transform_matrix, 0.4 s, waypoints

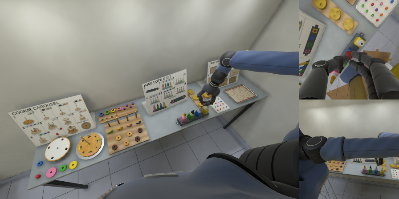R 569 -568 180, 0 1 -100, -78 -63 -1, 6, tips 0 -15 177, 15 15 179, -15 11 178. Base. Head -15 50. Camera 137 -21 886, 61 -16 -77, -26 -97 0
matrix: 0.629 -0.777 -0.002 0.569 -0.777 -0.629 0.014 -0.568 -0.012 -0.008 -1.000 0.180; gripper: 0.006; thumb: 0.000 -0.015 0.177; index: 0.015 0.015 0.179; middle: -0.015 0.011 0.178
base: 0.000 0.000 0.000
head: -0.260 0.874

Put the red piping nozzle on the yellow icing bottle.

matrix: 0.628 -0.778 0.001 0.553 -0.778 -0.628 0.007 -0.622 -0.005 -0.005 -1.000 0.156; gripper: 0.003; thumb: 0.000 -0.013 0.176; index: 0.015 0.012 0.178
head: -0.257 0.874
